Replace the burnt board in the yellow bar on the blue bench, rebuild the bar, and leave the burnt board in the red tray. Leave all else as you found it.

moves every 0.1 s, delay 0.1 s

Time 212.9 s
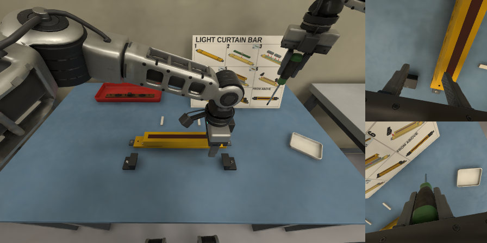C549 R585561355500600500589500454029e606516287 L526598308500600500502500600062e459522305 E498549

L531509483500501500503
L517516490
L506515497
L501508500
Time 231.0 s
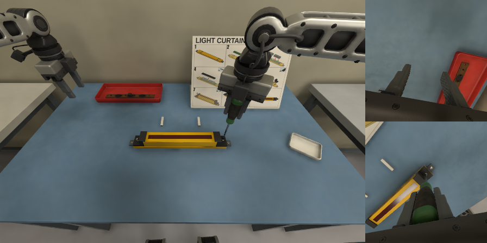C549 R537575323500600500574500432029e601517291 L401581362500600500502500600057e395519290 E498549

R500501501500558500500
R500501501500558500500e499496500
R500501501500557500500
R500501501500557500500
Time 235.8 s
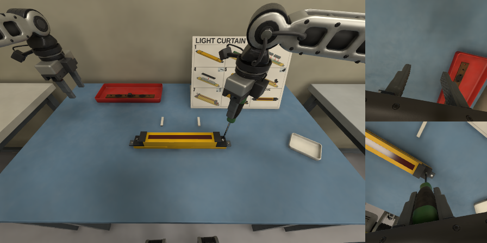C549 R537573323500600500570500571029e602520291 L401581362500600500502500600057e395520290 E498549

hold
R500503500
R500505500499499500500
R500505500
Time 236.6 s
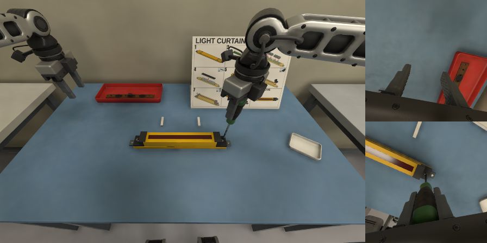C549 R537575323500600500590500543029e602520291 L401581362500600500502500600057e395520290 E498549

R499502500500558500500e501496499
R499502500500558500500
R499502500500558500500
R499502500500558500500
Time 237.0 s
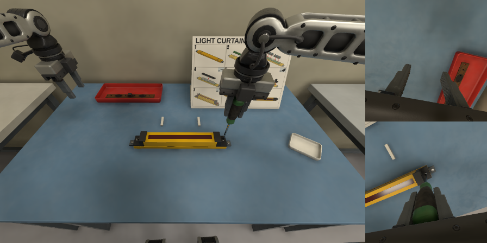C549 R537575323500600500586500450029e601519291 L401581362500600500502500600057e395520290 E498549

R500502501500558500500e501497499
R500502501500558500500
R500502501500558500500
R500502501500558500500e499496500
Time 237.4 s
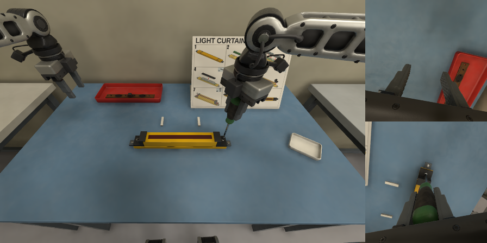C549 R537575324500600500528500404029e601518291 L401581362500600500502500600057e395520290 E498549

R500502501500558500500
R500502501500558499500
R500502501500558499500
R501502500500558500500e500496499
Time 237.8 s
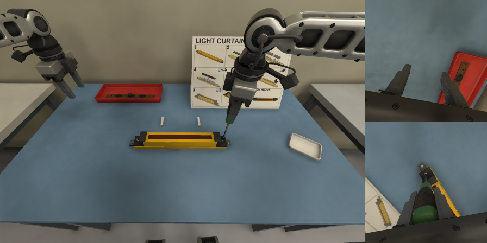C549 R537575324500600500436500423029e601517291 L401581362500600500502500600057e395520290 E498549

R501502500500558500500
R501502500500558500500
R501502500500558499500
R501502500500558499500e500495499
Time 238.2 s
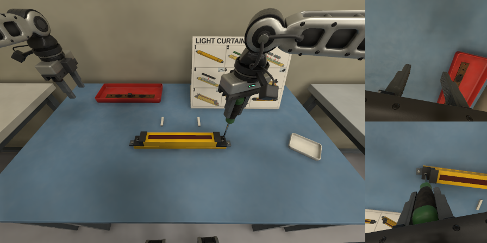C549 R537575324500600500401500488029e601515291 L401581362500600500502500600057e395520290 E498549

R501502500500558500500
R501502500500558500500
R501501500500554500500
R500499500500533500500
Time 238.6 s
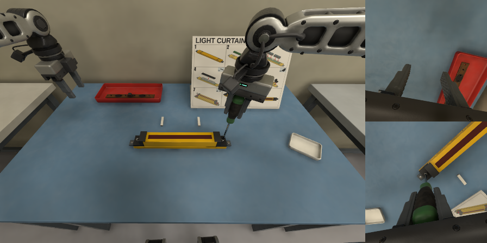C549 R537575324500600500425500566029e601514291 L401581362500600500502500600057e395519290 E498549

R500497500500510500500e499494499
R500496500
R500496500500495500500
R500498500500476500500
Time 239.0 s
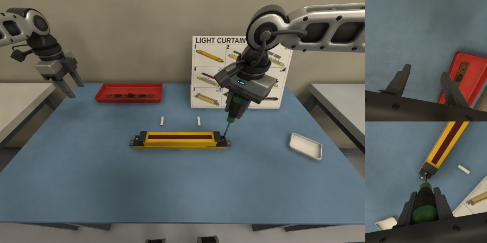C549 R537574324500600500426500567029e601512290 L401581362500600500502500600057e395519290 E498549

R499499500500455500500
R499500500500445500500
R499500501500443500500
R500500500500443500500e501502500
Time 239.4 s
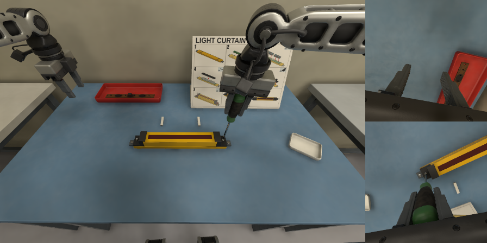C549 R537574324500600500400500503029e601514291 L401581362500600500502500600057e395519290 E498549

R500500500500443500500
R499500500500443500500
R499500500500443500500
R499499499500443500500e499502501
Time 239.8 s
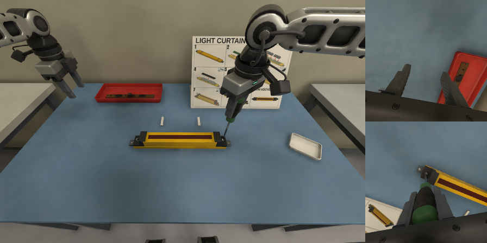C549 R537574324500600500441500419029e601516291 L401581362500600500502500600057e395519290 E498549

R500500499500443500500
R500500499500443500500
R500500499500443500500
R500500499500442500500e500501500
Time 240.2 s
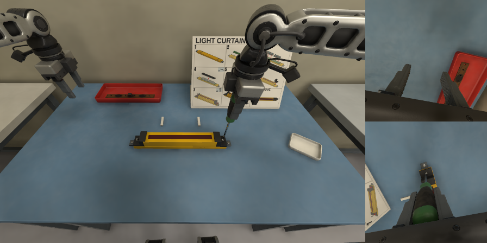C549 R537574324500600500512500401029e601518291 L401581362500600500502500600057e395519290 E498549

R500500499499442500500
R500499499499443500500
R500499500500443500500
R501500500500443500500e502501499
